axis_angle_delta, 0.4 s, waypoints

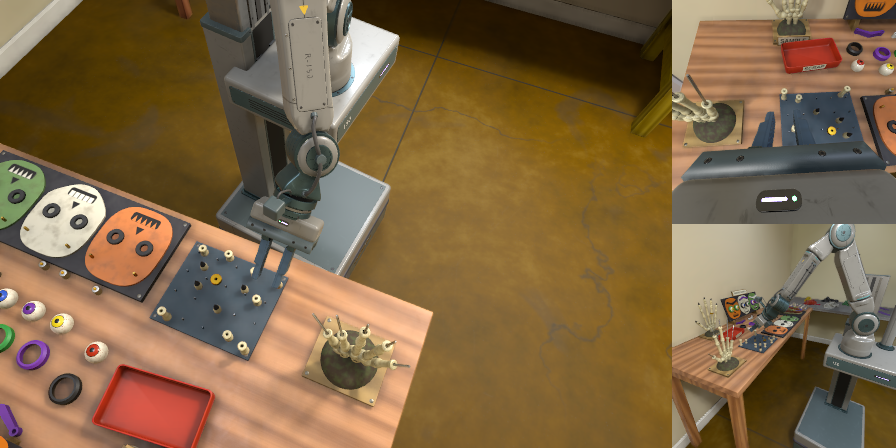R 253 -515 145, 2 -71 -70, -99 -11 9, 26. Base. Camera 474 -728 871, -20 43 -88, 88 48 3

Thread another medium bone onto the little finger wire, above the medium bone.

position: -14.3 -7.1 -3.5; rotation: 0.17 -0.98 0.11 4.2
base: 0.0 0.0 0.0
